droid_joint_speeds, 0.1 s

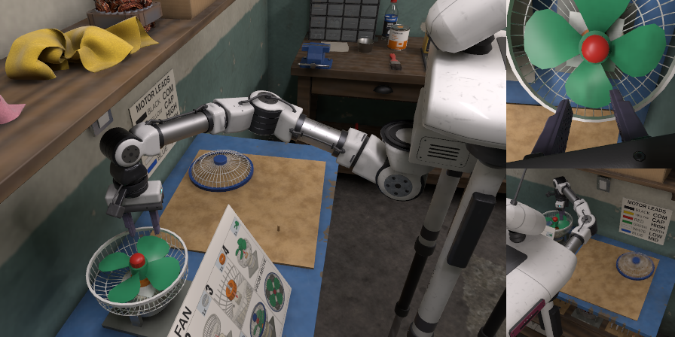R joints 6 106 -88 71 104 -97 129, 766 308 216, 0 0 -100, 89 45 0, 44. Torso joints 657. Base. Camera 284 803 850, 31 -74 -59, -93 -36 -3

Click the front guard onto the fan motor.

[0.60, 0.00, 0.07, 0.44, 0.03, 0.05, -0.15, 0.36, -0.002, 0.000, 0.000, 0.00]
